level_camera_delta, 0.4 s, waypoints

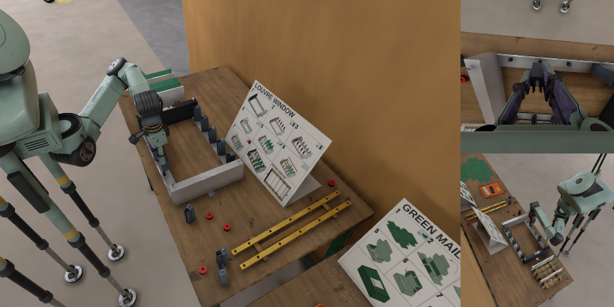R -254 752 697, -1 100 0, -53 0 85, 21. Base. Camera 871, 0 72 69, 100 0 0

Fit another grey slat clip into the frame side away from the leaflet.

R494521508501509500480 B500500500
